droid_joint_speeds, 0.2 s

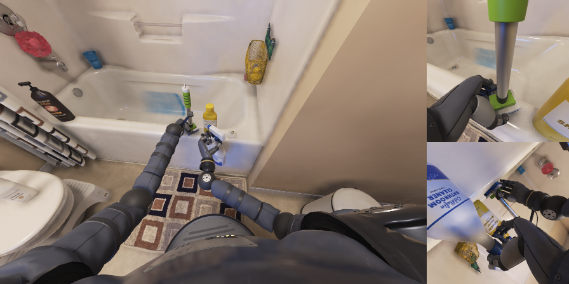R joints 7 8 -49 93 -82 -59 -7, 535 -98 598, 67 -73 11, 74 67 -7, 45, tips 17 18 124, 25 76 125, 8 80 125, -10 43 56, -22 42 51. L joints 33 -2 -25 61 -2 -45 66, 696 26 501, 23 -49 -84, -90 -44 1, 48, tips 15 -14 124, 21 -78 125, 4 -77 126, -12 -77 121, -28 -89 109. Torso joints 436. Base. Head -10 54. Camera 122 -13 1138, 58 -10 -81, -17 -99 0

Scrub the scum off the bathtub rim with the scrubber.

[0.00, 0.00, 0.00, 0.00, 0.00, 0.00, 0.00, 0.68, 0.000, 0.000, 0.000, 0.000, 0.000, 0.000, 0.000, 0.000, 0.000, 0.000, 0.000, 0.000, 0.000, 0.000, 0.000, 0.07, 0.17, 0.06, -0.07, 0.29, 0.08, -0.21, 0.66, 0.000, 0.000, 0.000, 0.000, 0.000, 0.000, 0.000, 0.000, 0.000, 0.000, 0.000, 0.000, 0.000, 0.000, 0.000, 0.000, 0.000, 0.000, -0.01, 0.00, 0.00]
